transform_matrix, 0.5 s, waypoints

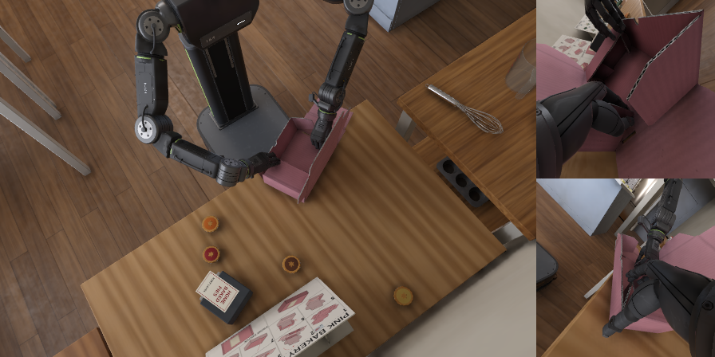R 508 -132 845, 0 15 -99, -12 98 15, 81, tips 13 -11 103, 18 90 104, 9 85 106, -12 93 101, -23 87 86. L 527 92 794, 16 1 -99, -47 88 -7, 0, tips 13 -33 103, 16 -44 104, 3 -41 103, -10 -42 100, -23 -44 91. Base. Camera 1045 -317 2122, -35 13 -93, 53 84 -9
right matrix: -0.992 -0.124 0.000 0.508 -0.122 0.981 0.150 -0.132 -0.019 0.149 -0.989 0.845; gripper: 0.081; thumb: 0.013 -0.011 0.103; index: 0.018 0.090 0.104; middle: 0.009 0.085 0.106; ring: -0.012 0.093 0.101; little: -0.023 0.087 0.086
left matrix: -0.869 -0.468 0.158 0.527 -0.473 0.881 0.010 0.092 -0.144 -0.066 -0.987 0.794; gripper: 0.000; thumb: 0.013 -0.033 0.103; index: 0.016 -0.044 0.104; middle: 0.003 -0.041 0.103; ring: -0.010 -0.042 0.100; little: -0.023 -0.044 0.091
base: 0.000 0.000 0.000

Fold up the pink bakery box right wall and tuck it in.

right matrix: -0.995 -0.100 -0.007 0.509 -0.100 0.987 0.124 -0.133 -0.005 0.124 -0.992 0.858; gripper: 0.059; thumb: 0.013 0.016 0.107; index: 0.017 0.075 0.108; middle: 0.004 0.080 0.106; ring: -0.010 0.085 0.102; little: -0.023 0.086 0.087
left matrix: -0.876 -0.462 0.140 0.524 -0.464 0.885 0.016 0.092 -0.131 -0.051 -0.990 0.778; thumb: 0.018 -0.068 0.080; index: 0.016 -0.023 0.093; middle: 0.004 -0.035 0.099
base: 0.000 0.000 0.002
